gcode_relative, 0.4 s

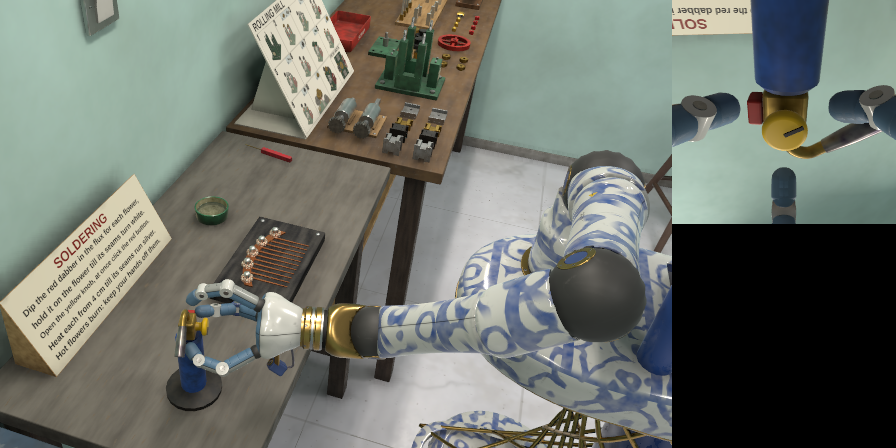R 569 320 150, 97 25 0, -22 85 48, 62, tips 0 -38 141, 34 19 141, -34 19 141. Base. Camera 239 884 821, 19 -77 -61, -96 -29 6

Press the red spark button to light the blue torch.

G91 G1 X12.9 Y2.9 Z0.6 A0.4 B0.2 C-0.1 S61.1
